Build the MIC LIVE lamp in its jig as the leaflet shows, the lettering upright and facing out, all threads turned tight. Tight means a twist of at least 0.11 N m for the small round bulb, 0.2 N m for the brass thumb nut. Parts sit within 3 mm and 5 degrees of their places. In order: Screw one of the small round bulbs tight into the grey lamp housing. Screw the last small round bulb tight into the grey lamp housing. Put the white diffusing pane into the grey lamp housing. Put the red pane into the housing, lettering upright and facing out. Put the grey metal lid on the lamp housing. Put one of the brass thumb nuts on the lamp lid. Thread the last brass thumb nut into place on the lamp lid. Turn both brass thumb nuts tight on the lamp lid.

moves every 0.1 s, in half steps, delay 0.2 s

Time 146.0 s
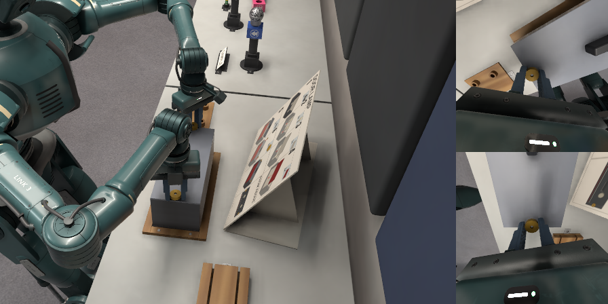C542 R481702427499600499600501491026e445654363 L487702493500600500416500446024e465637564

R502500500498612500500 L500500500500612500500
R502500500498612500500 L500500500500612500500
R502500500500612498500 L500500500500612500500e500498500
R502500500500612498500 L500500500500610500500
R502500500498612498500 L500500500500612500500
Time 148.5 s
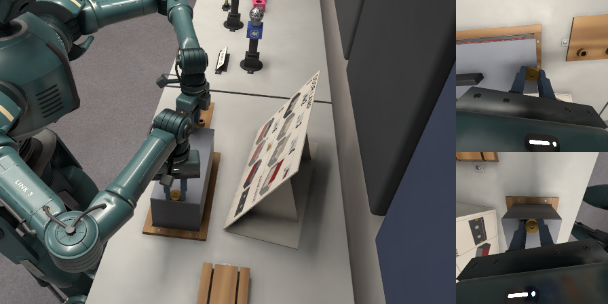C542 R481702427500600499401499487037e445659364 L487703493500600501540500592037e465639564

hold
hold
R500472500 L500470500
R500442496500500498500e506458495 L500440504498500498500
R494428479499500492500e491438477 L496426523497500492500
R485430457498500484500 L491430543498500484500
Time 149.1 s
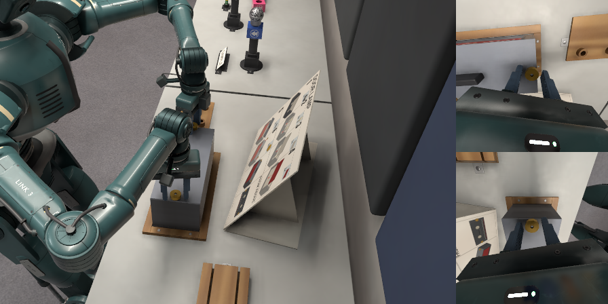C542 R481696427500600499401500487038e445655363 L487696493500600500540500592038e464636565

R482442442499500474500 L491442561497498474500
R481458434499500468500 L491460569495500468500e432484578
R481470440499500470500 L493472565495500470500e431494572
R485478453499500476500 L493480549495500476500
R493488473498500486500 L497488526498500486500
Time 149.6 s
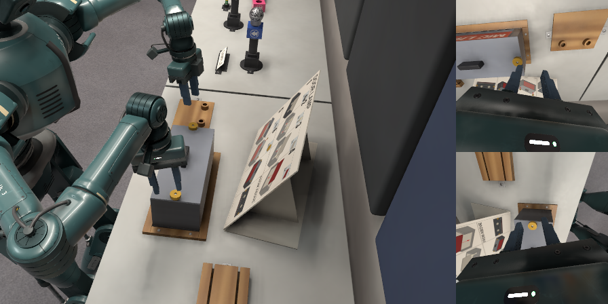C542 R477682414521598498403520487038e431647349 L485683507521598496539495592038e449631583

hold
hold
L500502500
hold
hold
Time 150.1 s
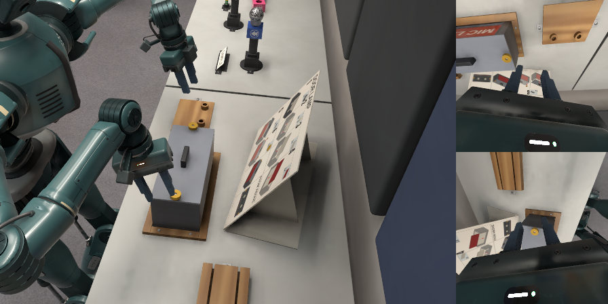C542 R475680409529596498405529487038e426646346 L484681512529596495539493592038e445632586

hold
hold
hold
hold
hold
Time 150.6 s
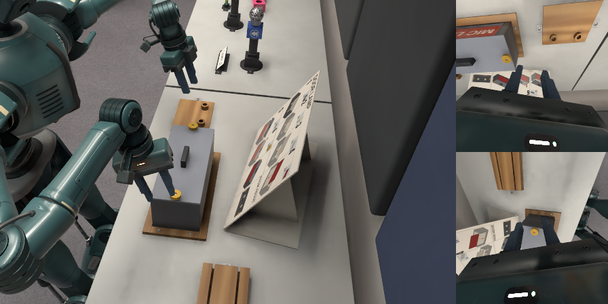C542 R475680409529596498405529487038e426646346 L484681512529596496539493592038e445632586

hold
hold
hold
hold
hold
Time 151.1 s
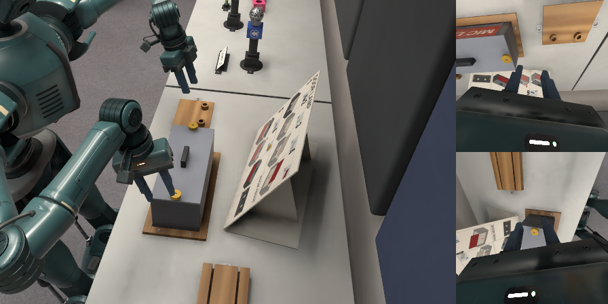C542 R475680409529596498405529487038e426646346 L484681512529596496539493592038e445632586

done
